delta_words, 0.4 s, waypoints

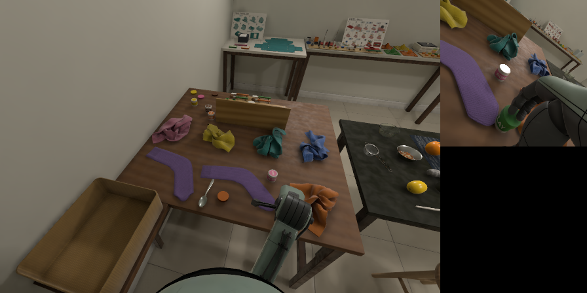R 227 674 355, 2 100 3, 47 -3 88, 57, tips 20 18 148, 31 94 150, 8 94 150, -13 48 80. Base. Head 0 44. Camera 739, 0 70 72, 100 0 0

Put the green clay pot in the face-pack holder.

R right 14 up 10 away 26 tipnear 2 tipleft 1 open 1t500499500i500501500m500501500r500500500 B500500500
